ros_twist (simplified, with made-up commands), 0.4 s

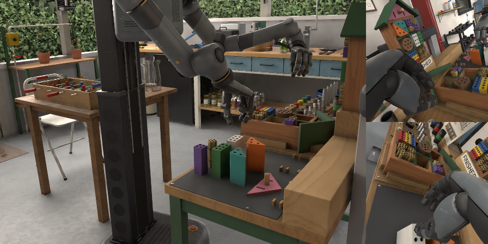R 449 -239 135, 1 2 -100, 63 78 2, 31, tips 16 23 124, 26 71 125, 6 71 125, -13 40 66. L 570 203 211, -7 -53 -85, -52 74 -42, 10, tips 17 -34 123, 25 -60 124, 6 -60 125, -14 -60 121. Base. Camera 702 -1224 441, -38 88 -29, 92 39 -3

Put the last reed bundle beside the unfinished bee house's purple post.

right_twist: {linear: {x: -0.079, y: -0.112, z: 0.001}, angular: {x: -0.01, y: -0.01, z: 0.55}}
right_gripper: {position: 0.031}
right_thumb: {thumb_x: 0.000, thumb_y: 0.000, thumb_z: 0.000}
right_index: {index_x: 0.000, index_y: 0.000, index_z: 0.000}
right_middle: {middle_x: 0.000, middle_y: 0.000, middle_z: 0.000}
right_ring: {ring_x: 0.000, ring_y: 0.000, ring_z: 0.000}
left_twist: {linear: {x: 0.000, y: 0.000, z: 0.000}, angular: {x: 0.00, y: 0.00, z: 0.00}}
left_gripper: {position: 0.010}
left_thumb: {thumb_x: 0.000, thumb_y: 0.000, thumb_z: 0.000}
left_index: {index_x: 0.000, index_y: 0.000, index_z: 0.000}
left_middle: {middle_x: 0.000, middle_y: 0.000, middle_z: 0.000}
left_ring: {ring_x: 0.000, ring_y: 0.000, ring_z: 0.000}
cmd_vel: {linear: {x: 0.000, y: 0.000}, angular: {z: 0.000}}
